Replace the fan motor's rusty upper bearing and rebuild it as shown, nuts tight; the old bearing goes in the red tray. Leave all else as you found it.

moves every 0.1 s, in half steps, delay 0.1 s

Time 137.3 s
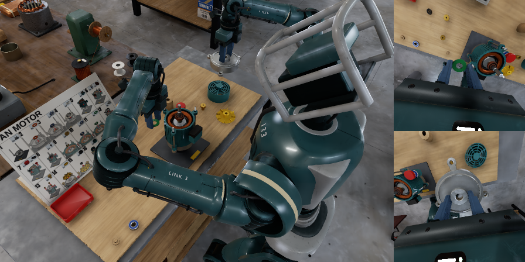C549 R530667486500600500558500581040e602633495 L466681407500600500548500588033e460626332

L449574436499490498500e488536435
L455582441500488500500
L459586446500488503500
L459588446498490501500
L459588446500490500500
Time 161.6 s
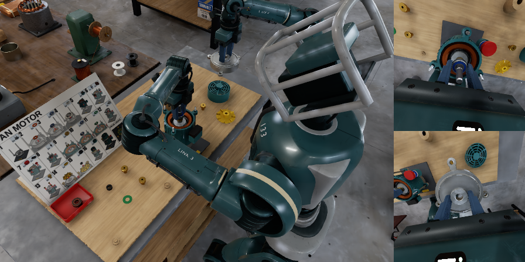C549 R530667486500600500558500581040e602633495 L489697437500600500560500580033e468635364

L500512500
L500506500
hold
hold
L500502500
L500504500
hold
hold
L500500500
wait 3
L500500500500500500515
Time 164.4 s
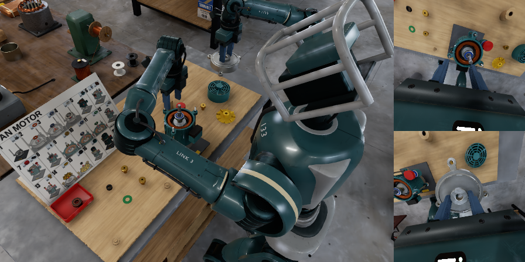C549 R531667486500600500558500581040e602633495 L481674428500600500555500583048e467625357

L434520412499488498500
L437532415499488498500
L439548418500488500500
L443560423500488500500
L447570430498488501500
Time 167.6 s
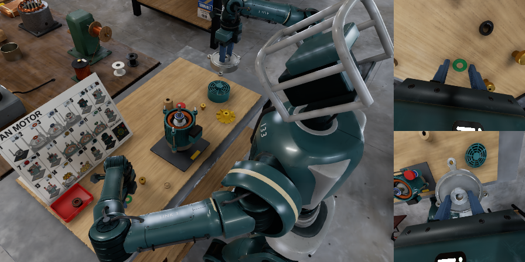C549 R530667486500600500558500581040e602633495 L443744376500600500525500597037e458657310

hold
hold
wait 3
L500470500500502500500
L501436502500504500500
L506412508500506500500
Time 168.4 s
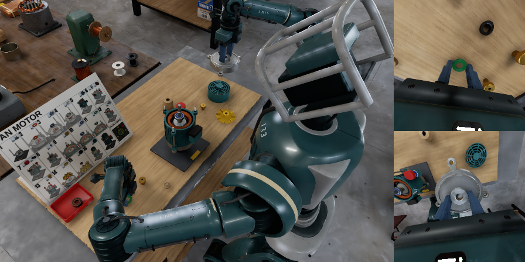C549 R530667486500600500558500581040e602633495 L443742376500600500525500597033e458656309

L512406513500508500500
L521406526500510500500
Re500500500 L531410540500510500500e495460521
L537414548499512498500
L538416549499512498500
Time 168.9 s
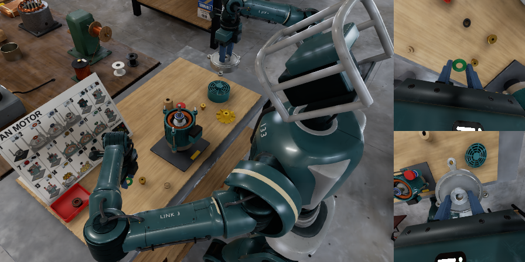C549 R530667486500600500558500581040e602633495 L447718382500600500533500595033e458646309

L538418549500510500500
L538418549500510500500
L538418549500510500500
L539418551500510500500
L542422556500510500500e506456557
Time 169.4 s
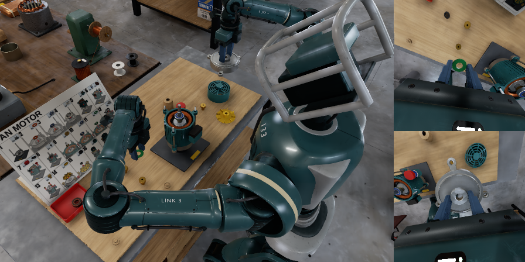C549 R530667486500600500558500581040e602633495 L458693396500600500543500590033e457635322

L546430561500510500500
L550442567500510500500
L554454572500510500500
L557468577502510499500
L560480580502510499500
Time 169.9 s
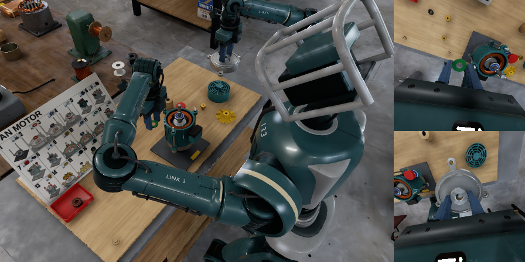C549 R530667486500600500558500581040e602633495 L470678412500600500550501586033e460628338

L561494582500510500500e532488586
L560504580500510500500e536492585
L553506570501510502500
L540506555503508500500
L521502529
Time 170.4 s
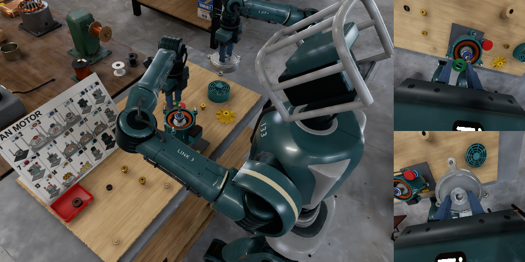C549 R530667486500600500558500581040e602633495 L487676435500600499559501581033e470626363

L507500510
hold
hold
L500524500
L500548500
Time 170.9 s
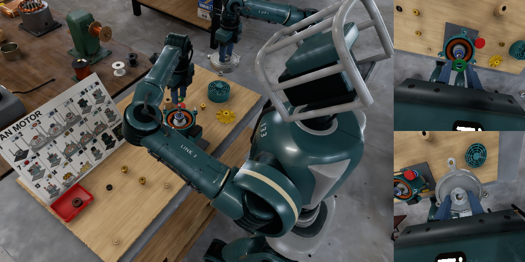C549 R530667486500600500558500581040e602633495 L488677437500600501560500580033e470626364

L499558498
L499554498
L500540500
L500524500
L500516500
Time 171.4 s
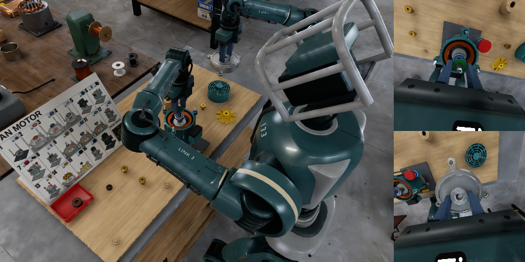C549 R530667486500600500558500581040e602633495 L489689437500600500560500580033e469632364

L500512500
L500506500
hold
hold
L500512500
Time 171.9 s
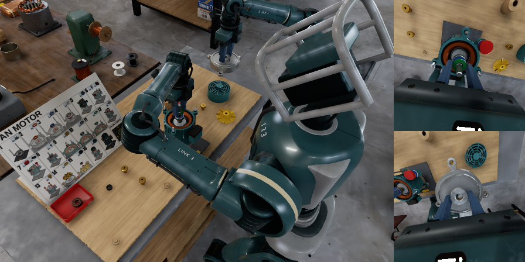C549 R530667486500600500558500581040e602633495 L489692437500600500560500580033e468633364

L500524500
L500524500
L500516500
L500508500
hold
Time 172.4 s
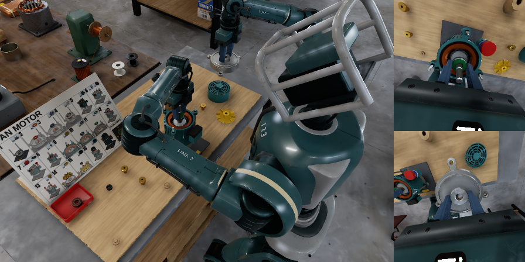C549 R530667486500600500558500581040e602633495 L489696437500600500560500580033e468636364

hold
L500500500
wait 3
L500500500500500500515
L500500500500500500512
hold
L500500500
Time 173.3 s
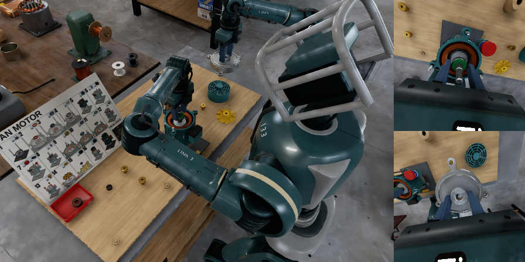C549 R530667486500600500558500581040e602633495 L489696437500600500560500580045e468636364

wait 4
L500498500
L500484500
L500464500
L502452499
L502448499
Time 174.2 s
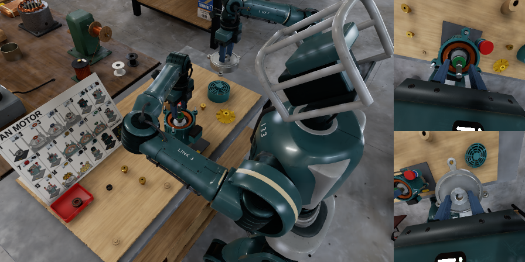C549 R530667486500600500558500581040e602633495 L489690437500600500560500580045e469633364

L499448498
L499446498500498500500
L486448490500476500500
R499498498 L468452479500448500500
R481498477 L442468463500424500500
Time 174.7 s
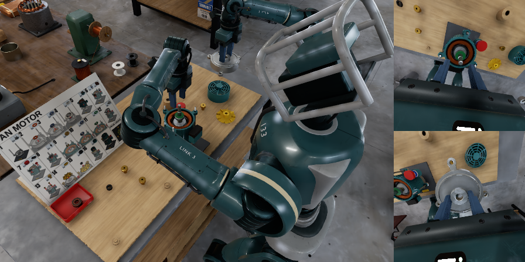C549 R530667486500600500558500581040e602633495 L485676435500600500544500590045e469626361

R457500450 L422488453499412498500
R437502429 L412508445500408497500
R430502420 L409520445502406499500e476500439
R430502415 L416534447500406500500
R428502414e414480476 L421546451500406500500
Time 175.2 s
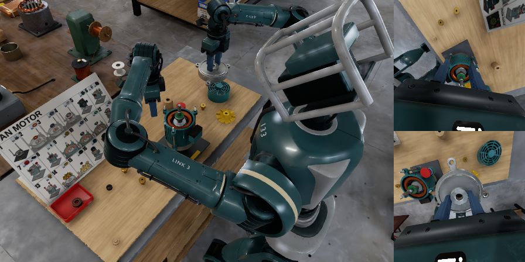C549 R517668470500600500558499581040e589631493 L465677423500600500469500595045e464625349

R427502415498500501500e414480468 L430564457500406500500
R427502415e412484462 L438576461500404500500
R428504414e413490457 L445586468500404500500
R428502416e415490450 L453590472500406500500
R436502425e428492451 L456592473500406500500
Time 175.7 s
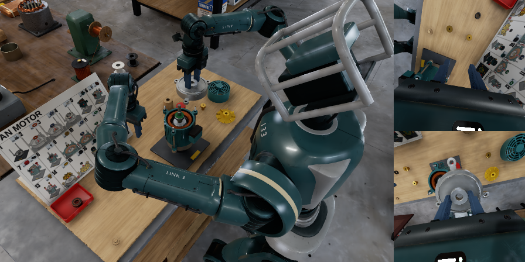C549 R498669447500600500559500581040e565627484 L448697412501600500407501536045e459632339

R449502438 L457592474501406502500
R469500463 L461594476501406502500
L466594480500408500500
L476586487500434500500
R501498502 L488572494501470502500
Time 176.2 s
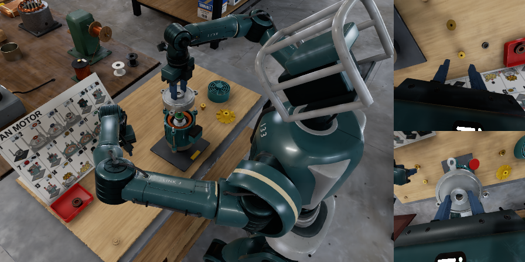C549 R488669436500600500559500581040e552626475 L437724406501600500413500450045e457645337

L495544496501492502500
L499516498
L500500500500500500500
hold
R500500500 L500500500500500500490
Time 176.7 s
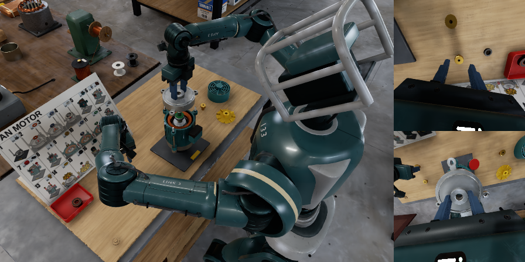C549 R488669436500600500559500581040e552626475 L437730405500600500415500447045e457648338

R502518499 L501514502
R502544499 L503532500
R501560502 L500536500
R500562500 L500530500
R502548499 L501522502
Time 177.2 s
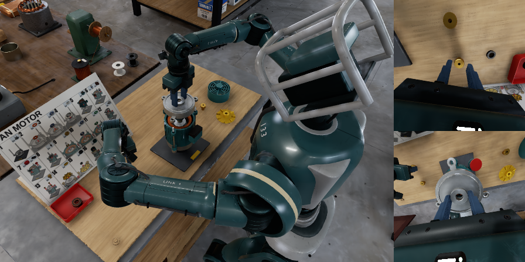C549 R488681436500600500559500581040e552631477 L437737405500600500415500447035e458652339

R502532499 L502520499
R500520500 L499514498
R500514500
R500506500
hold
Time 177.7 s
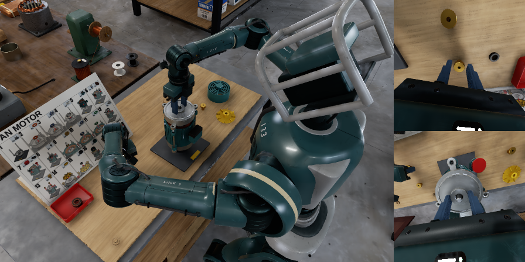C549 R488687436500600500559500581040e552634477 L437740405500600500415500447035e458654340

hold
R500504500 L500500500500500500465
R500512500
R502514499
R502510499
R500504500
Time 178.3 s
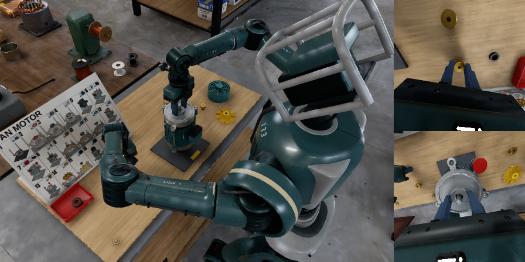C549 R489689436500600500559500581040e552636478 L437740405500600500415500447025e458654340

hold
hold
hold
R500504500
R500510500
R500512500
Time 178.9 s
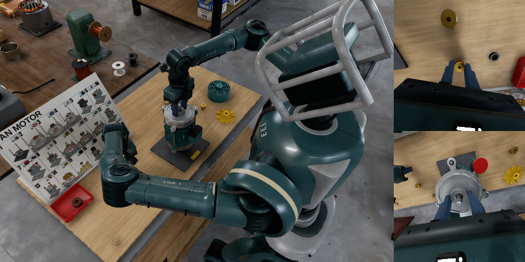C549 R488691436500600500559500581040e551637478 L437740405500600500415500447024e458654340

R500510500
hold
hold
R500498500500500500500 L500500500
hold
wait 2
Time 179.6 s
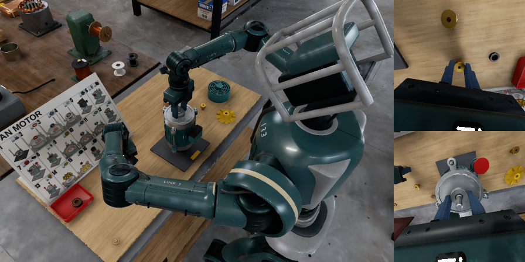C549 R488692436500600500559500581040e551637478 L437740405500600500415500447024e458654340

R500500500500500500515
R500500500500500500512
hold
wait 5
L500498500
R500484500 L500474500500494500500
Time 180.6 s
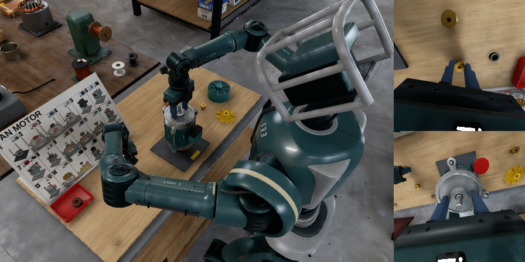C549 R488692436500600500559500581052e551637478 L437739405500600500415500447024e458654340

R500464500 L500442500500486500500
R502450499 L505416504500468500500
R502448499 L513406511500448500500
R503444505500502500500 L520404520500438500500
R505442511 L528408532500436500500
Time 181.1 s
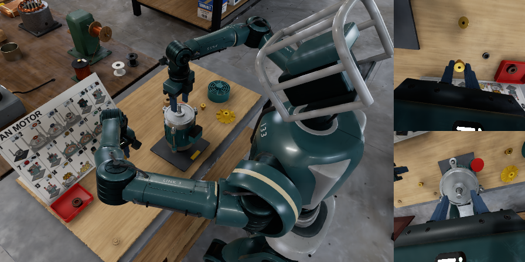C549 R489682436500600500559500581052e552633477 L438721407500600500434500425024e457645337

R517456542500506500500 L535412539502436499500
R531476578500510500500 L539414541502436499500
R541498599499512498500 L540416543499436498500e516452533
R543512602499512498500 L543418546499436498500e521450539
R543528597500512500500 L545424549502436499500
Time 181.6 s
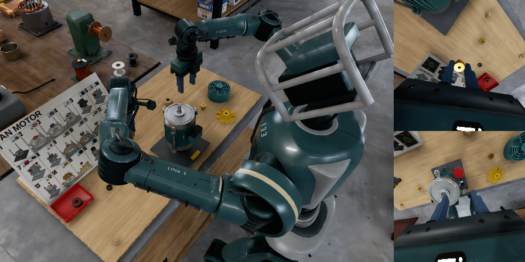C549 R497675456500600500566500575052e565631485 L449695419500600500494500400024e461630345

R540542594500512500500 L550434556502436499500
R536558585502512499500 L555446564500436500500
R532574576502512499500e548532522 L562460569500436500500
R527586565502512499500e542530517 L566474571500436500500
R524592557500512500500 L567488573502436499500
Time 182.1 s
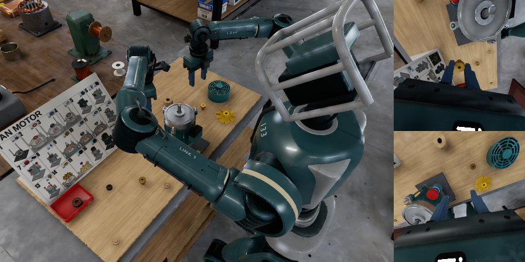C549 R505689476500600500573500568052e577638492 L463683434500600500546500411024e468623357

R522596551500512500500 L559500566502444499500
R522596548501512502500 L546504553502456499500
R520598545503512500500 L528504532500474500500
R516600540500512500500 L511502512500490500500
R511592526500508500500
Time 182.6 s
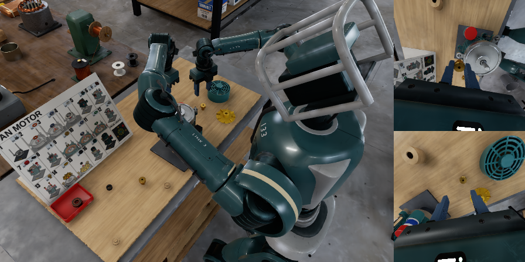C549 R511715489500600500580500560052e585648494 L475683447500600499577500436024e477622372

R506576515
R502546506
R501518502
hold
hold
